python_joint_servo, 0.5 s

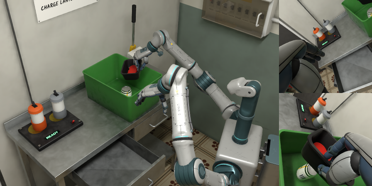R joints 106 41 122 50 43 112 124, 656 -341 1199, 7 -6 -100, 90 44 4, 0, tips 18 44 121, 23 58 122, 4 54 123, -12 53 119, -27 53 107. L joints 151 39 90 84 -22 -127 84, 417 116 1345, 0 0 -100, -98 21 0, 93, tips 15 10 122, 21 -103 119, 4 -105 123, -13 -106 119, -28 -102 98. Torso joints 747. Camera 72 1112 2205, 30 -74 -60, -93 -37 0
right.servo_j([1.848, 0.724, 2.136, 0.869, 0.742, 1.955, 2.160])
right.gripper.move(0.000)
right.move_thumb(0.018, 0.044, 0.121)
right.move_index(0.023, 0.058, 0.122)
right.move_middle(0.004, 0.054, 0.123)
right.move_ring(-0.012, 0.053, 0.119)
right.move_little(-0.027, 0.053, 0.107)
left.servo_j([2.630, 0.688, 1.566, 1.467, -0.393, -2.209, 1.460])
left.gripper.move(0.093)
left.move_thumb(0.015, 0.010, 0.122)
left.move_index(0.021, -0.103, 0.119)
left.move_middle(0.004, -0.105, 0.123)
left.move_ring(-0.013, -0.106, 0.119)
left.move_little(-0.028, -0.102, 0.098)
torso.move(0.747)

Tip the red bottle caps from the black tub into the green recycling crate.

right.servo_j([1.906, 0.786, 2.065, 0.766, 0.757, 2.024, 1.905])
right.move_thumb(0.015, 0.071, 0.105)
right.move_index(0.020, 0.041, 0.115)
right.move_middle(0.006, 0.037, 0.113)
